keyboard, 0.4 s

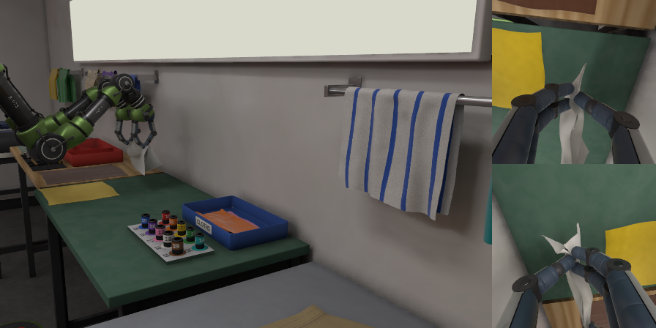R -386 294 1708, 0 100 0, -88 0 -47, 0, tips 0 -7 145, 12 5 147, -12 2 146. L -485 308 1862, 0 100 0, 84 0 54, 0, tips 0 8 143, 12 -8 145, -12 -8 145. Base. Camera 487, 0 21 98, 100 0 0

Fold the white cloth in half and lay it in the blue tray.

R> a2 r2 s22 e1 L> a3 r2 s22
